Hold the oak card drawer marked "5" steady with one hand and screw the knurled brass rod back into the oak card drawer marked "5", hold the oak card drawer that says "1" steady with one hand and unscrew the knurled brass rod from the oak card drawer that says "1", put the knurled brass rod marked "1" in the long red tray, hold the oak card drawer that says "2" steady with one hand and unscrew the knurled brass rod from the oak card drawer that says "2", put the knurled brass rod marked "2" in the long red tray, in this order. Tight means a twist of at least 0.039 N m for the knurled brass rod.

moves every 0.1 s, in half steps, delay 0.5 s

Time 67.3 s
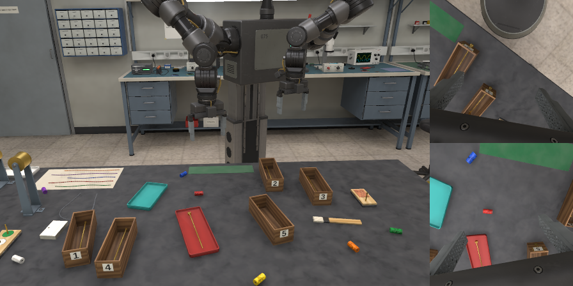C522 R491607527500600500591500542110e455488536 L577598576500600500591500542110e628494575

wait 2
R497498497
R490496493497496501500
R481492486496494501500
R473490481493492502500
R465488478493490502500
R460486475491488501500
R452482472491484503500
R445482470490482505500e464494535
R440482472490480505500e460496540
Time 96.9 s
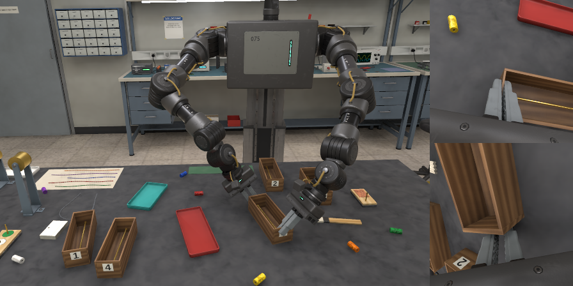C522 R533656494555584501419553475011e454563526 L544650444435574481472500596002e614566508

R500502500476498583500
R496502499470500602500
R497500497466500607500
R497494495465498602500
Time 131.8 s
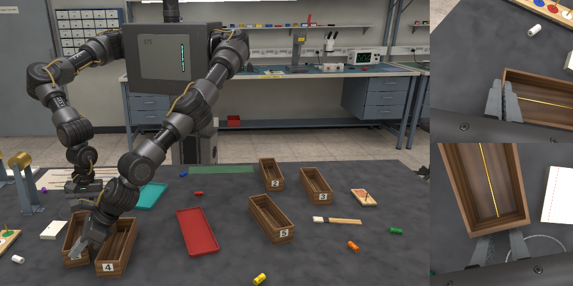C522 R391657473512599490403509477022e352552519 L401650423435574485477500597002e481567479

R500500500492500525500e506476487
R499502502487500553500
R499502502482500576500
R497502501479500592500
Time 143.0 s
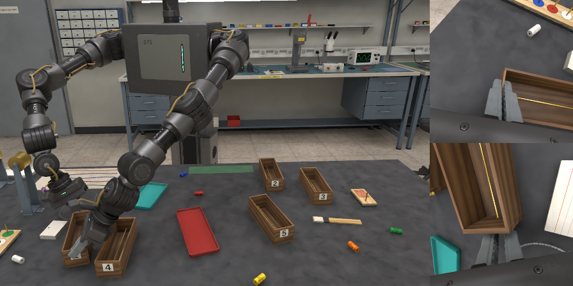C522 R392656473542591495411540479011e344557525 L401650423435574485477500597002e481568479

R499500497485498567500
R501500498490498539510
hold
R497500501500500500500
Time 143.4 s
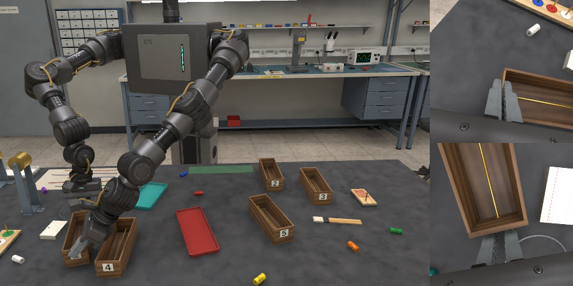C522 R391656473491598484403488477011e356550517 L401650424435575485477500597002e481568479

R499502504509500473500
R501502503515500448500
R499502502519502422500
R502500501522500406500
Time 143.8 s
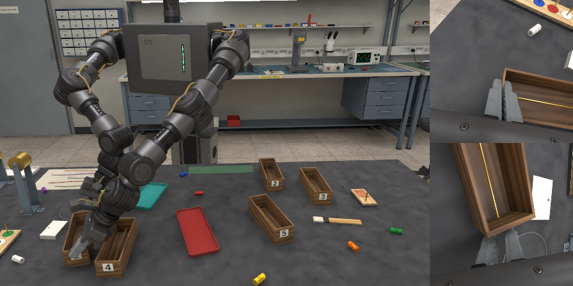C522 R391656473454585474417449480019e383555510 L401650423435574485477500597002e481567479

R503498499523500400500
R505496497522498406500
R505494497514500429500
R503494499508500456479
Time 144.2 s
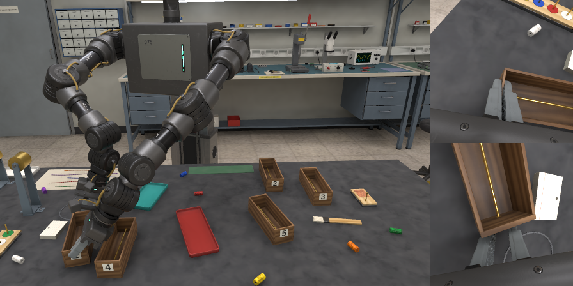C522 R391656473473594480408468478021e374553511 L401650423435574484477500597002e481568479

R503496499502500480500
R502500501499500497500
R500500500494500525500
R500502500487500553500e531462468
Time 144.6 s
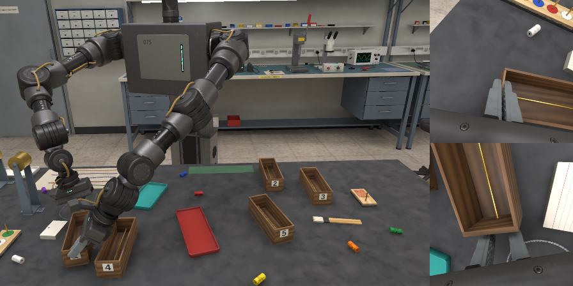C522 R392657473532594495407531478021e348554522 L401650423435574485477500597002e481568479

R499502502481500578500
R497502501479500592500
R496502501477500598500
R496502499478498594500
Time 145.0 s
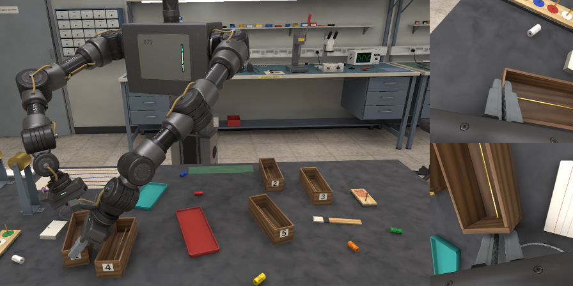C522 R392656473539592495410537478011e345557524 L401650423435574485477500597002e481568479

R499500497482498568500
R501498498489498541500
R498498499496500520500
hold
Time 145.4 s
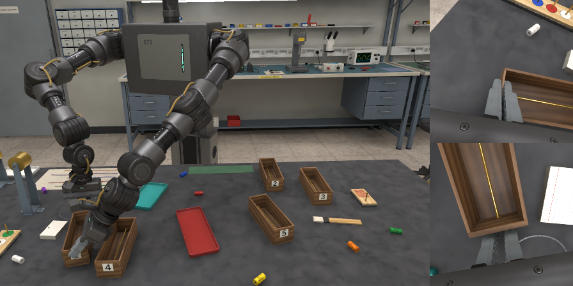C522 R391656473492598484403488477011e356551517 L401650424435575485477500597002e481568479

hold
R500500500
hold
R500500500501500498510
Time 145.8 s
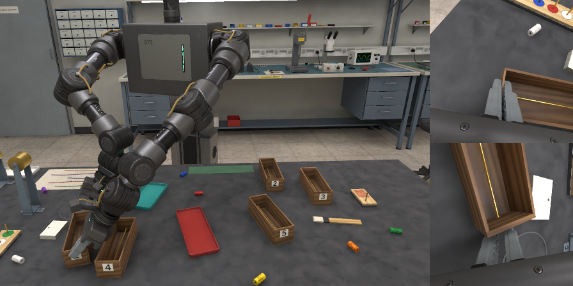C522 R391656473454585475417448480011e383555510 L401650423435574485477500597002e481568479

R500500500501500496500
R499502502504500482500
R501502503511500459500
R499502502517500434500
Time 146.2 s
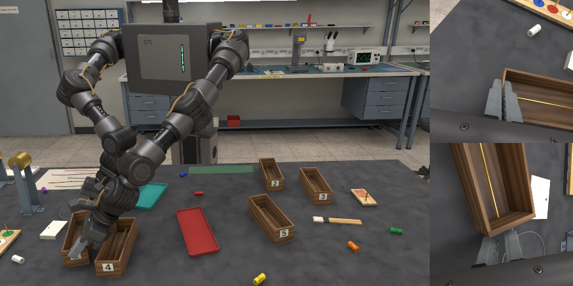C522 R391656473452584474418447480011e386556510 L401650423435574485477500597002e481568479

R500500500521500414500
R502500501522500404500
R504496499521500402500
R504494499518500418500
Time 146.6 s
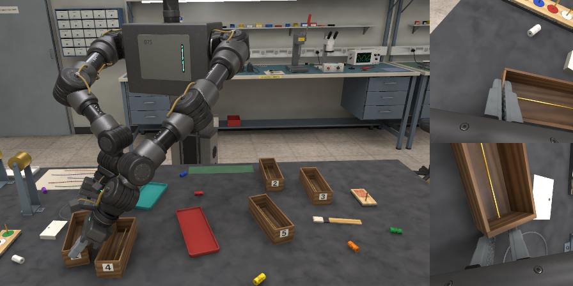C522 R391656473463590477412458479021e377553510 L401650423435574484477500597002e481568479

R501494498511500440500
R503496499506500468479
R500500500501500490500
R503500499496500513500
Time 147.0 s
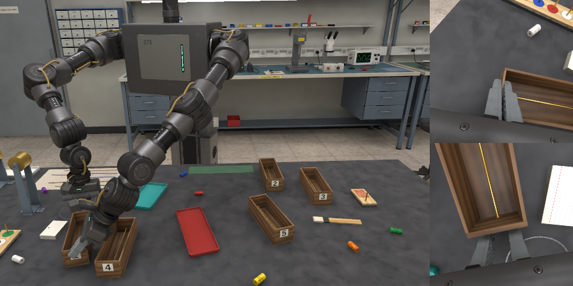C522 R392657473519598491404517477021e349553521 L401650423435575485477500597002e481567479

R500502500490500539500
R499502502485500567500e549458457
R497504501481500586500
R496504501478500596500
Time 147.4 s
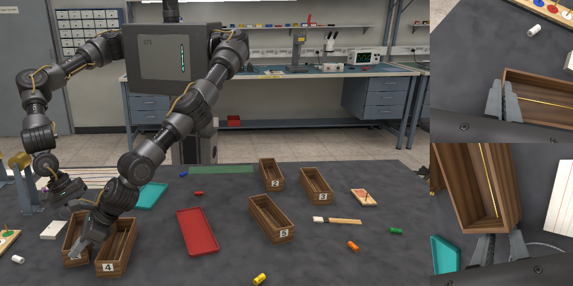C522 R392656473545589496412543479012e344558525 L401650423435574485477500597002e481568479

R496504499478498596500
R499500497481498580500
R501500498486498556500
R498500499493500529510
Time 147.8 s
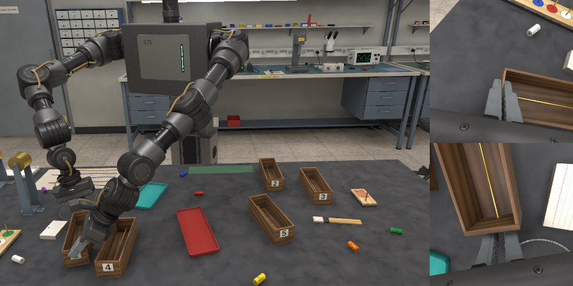C522 R392656473516598490403513477011e348553522 L401650424435575485477500597002e481568479

R497500501498500508500
R497502503504500487500
R499502502510500461500
R499504502517500434500
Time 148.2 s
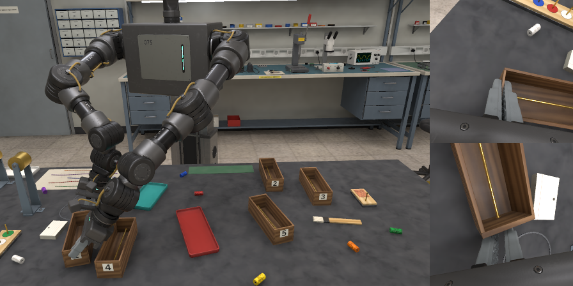C522 R391656473457587475415452479011e382554510 L401650423435574485477500597002e481568479

R502500501522500412500
R502498501523500402500
R503496497522500400500
R503496499516500417500
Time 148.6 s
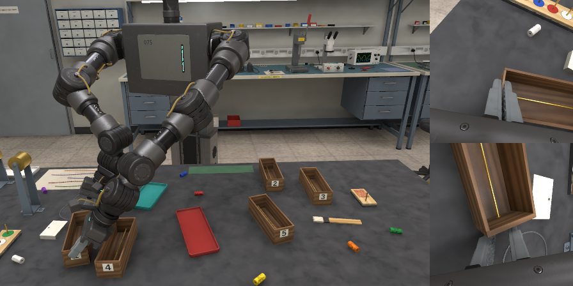C522 R391656473458588476414453479021e383555510 L401650423435574485477500597002e481568479

R503494499510500442500
R503496499505500470479
hold
R503500499496500513500
